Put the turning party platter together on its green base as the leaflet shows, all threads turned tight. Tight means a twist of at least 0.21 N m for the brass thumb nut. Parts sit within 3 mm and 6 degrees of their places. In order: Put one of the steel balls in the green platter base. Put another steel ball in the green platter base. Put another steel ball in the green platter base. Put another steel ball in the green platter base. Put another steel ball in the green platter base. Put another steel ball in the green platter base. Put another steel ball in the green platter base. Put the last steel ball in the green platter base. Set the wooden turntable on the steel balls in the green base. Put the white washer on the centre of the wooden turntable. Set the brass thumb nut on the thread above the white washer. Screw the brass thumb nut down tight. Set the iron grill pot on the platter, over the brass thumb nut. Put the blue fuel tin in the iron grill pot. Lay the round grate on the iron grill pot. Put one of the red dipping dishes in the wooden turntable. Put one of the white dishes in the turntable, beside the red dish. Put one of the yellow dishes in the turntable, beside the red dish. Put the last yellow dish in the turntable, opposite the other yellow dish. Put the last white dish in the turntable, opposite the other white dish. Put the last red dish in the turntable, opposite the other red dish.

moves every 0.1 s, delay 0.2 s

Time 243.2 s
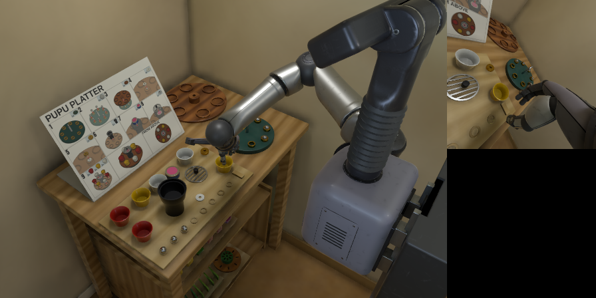C543 R499712462500600500532500595030t512518605i520561605m505561605r492534556e550641471

R456500432
R457501434e448498446
R459510437500498500500e453505444
R463522443e459515445
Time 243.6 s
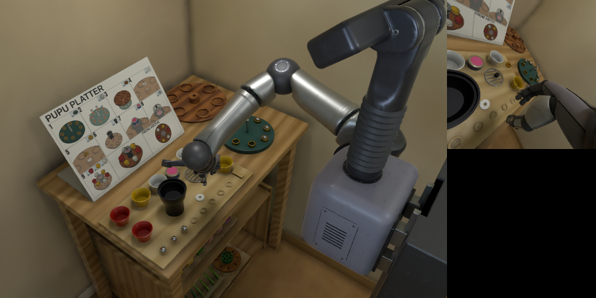C543 R485712441500600500531500595030t512518605i520561605m505561605r492534556e531640457

R472539456e469528455
R482550470e479534466
R491550484
R496542492
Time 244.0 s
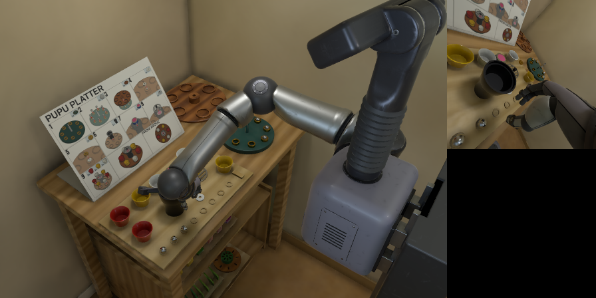C543 R473722424501600500529499596030t512518605i520561605m505561605r492534556e520646442

R499527497
hold
R500506499
hold
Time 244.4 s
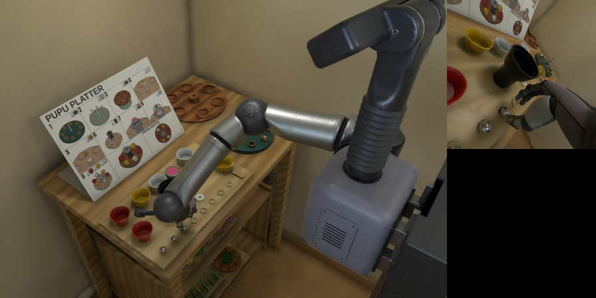C543 R472733422501600500529499596030t512518605i520561605m505561605r492534556e518653438

hold
hold
R501508500t500506499i500496500m500496500
R501515500
